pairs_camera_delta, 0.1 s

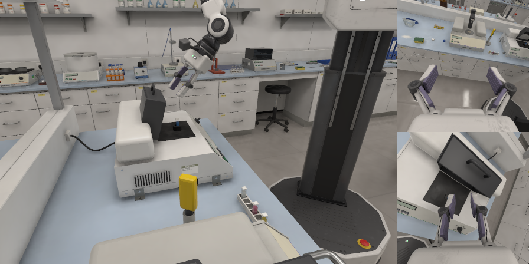R -66 -138 734, -61 76 24, -65 -65 40, 31. L 704 -75 208, -88 48 -6, -33 -50 80, 96. Camera 425, -1 -91 -42

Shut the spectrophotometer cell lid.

R: position x=-9 y=-24 z=-14 rotation rx=+10.5 ry=-12.9 rz=-1.0 grip=-3 | L: position x=+0 y=+0 z=+0 rotation rx=+0.0 ry=+0.0 rz=+0.0
